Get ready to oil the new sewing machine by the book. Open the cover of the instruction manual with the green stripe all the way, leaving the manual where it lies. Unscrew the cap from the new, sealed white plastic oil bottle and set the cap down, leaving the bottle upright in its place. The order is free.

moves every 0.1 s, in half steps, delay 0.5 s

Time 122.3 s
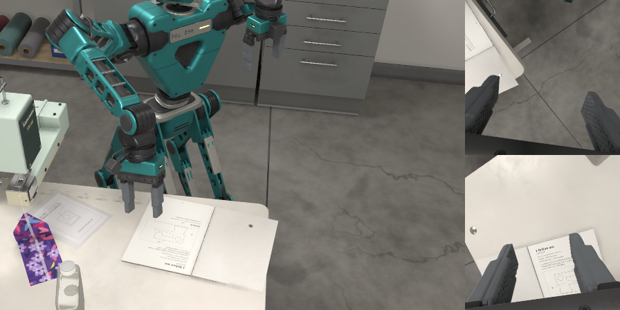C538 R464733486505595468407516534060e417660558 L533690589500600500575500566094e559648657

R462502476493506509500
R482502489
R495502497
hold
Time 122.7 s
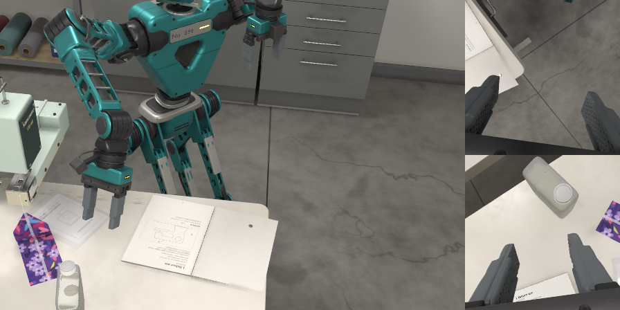C538 R443730474486590459410505542057e416660558 L533690589500600500575500566094e559648657

hold
hold
hold
R497508496500500500497
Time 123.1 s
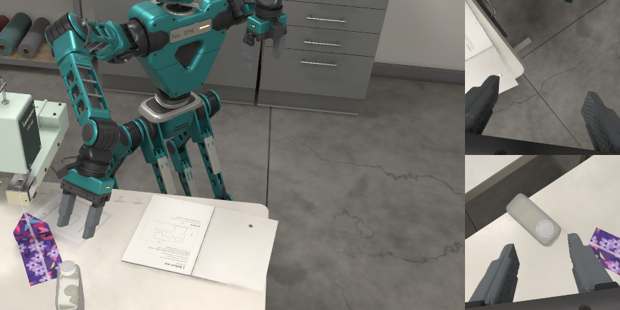C538 R433731468477587456411500546057e417662557 L533690589500600500575500566094e559648657

R495522493500500500495
R492538487
R489550480
R486560476
R486560476
R489552480
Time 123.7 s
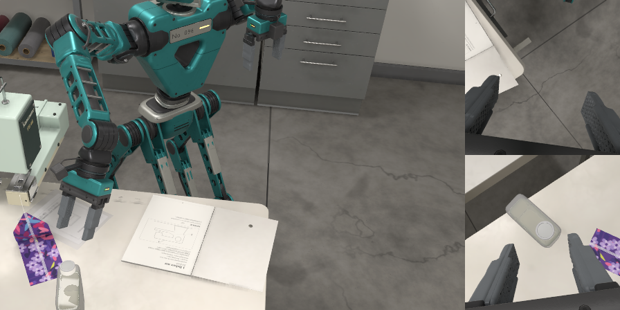C538 R432732467477587456411500546054e417663557 L533690589500600500575500566094e559648657

R489540483
R494524489
R497514494
hold
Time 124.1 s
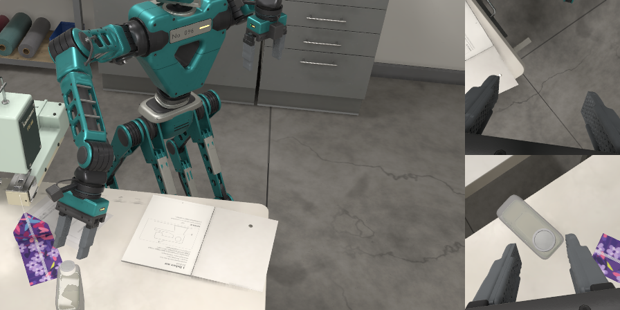C538 R430744463477587456411500546052e419669553 L533690589500600500575500566094e559648657

hold
R500500498500500500460
R500500498500500500460
R500500500500500500460
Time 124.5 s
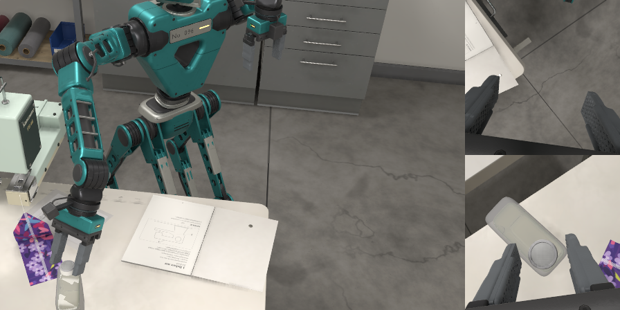C538 R428751460477587456411500546052e421676550 L533690589500600500575500566094e559648657

R500498502500500500460
R500500500500500500463
R500500500
hold
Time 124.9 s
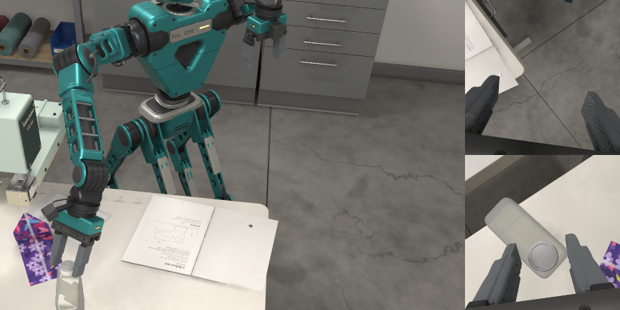C538 R428752459477587456411500546051e421677549 L533690589500600500575500566094e559648657

hold
R500492500
R502482502
R509468507498494500500
